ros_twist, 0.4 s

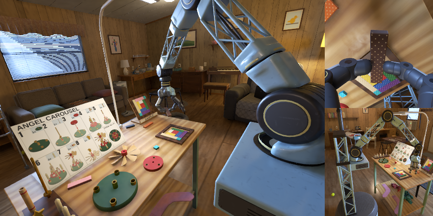R 689 -256 116, -5 2 -100, -61 -79 2, 17, tips 0 -24 158, 30 106 171, 0 17 160, -30 105 171. Base. Camera 91 484 493, 62 -71 -35, -77 -64 -7

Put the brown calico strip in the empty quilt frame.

twist: {linear: {x: -0.129, y: 0.004, z: -0.065}, angular: {x: -0.03, y: 0.16, z: 0.85}}
gripper: {position: 0.002}
thumb: {thumb_x: 0.000, thumb_y: 0.000, thumb_z: 0.000}
index: {index_x: 0.000, index_y: 0.000, index_z: 0.000}
middle: {middle_x: 0.000, middle_y: 0.000, middle_z: 0.000}
ring: {ring_x: 0.000, ring_y: 0.000, ring_z: 0.000}
cmd_vel: {linear: {x: 0.000, y: 0.000}, angular: {z: 0.000}}
